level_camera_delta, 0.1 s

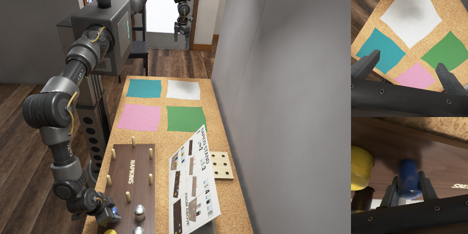R -186 876 411, 36 90 23, -54 0 84, 35. L 69 553 1387, 0 100 0, 53 0 -85, 110. Base. Camera 934, 4 65 76, 100 -6 0

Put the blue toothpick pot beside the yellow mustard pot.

R499506499500500500490 L500500500 B500500500
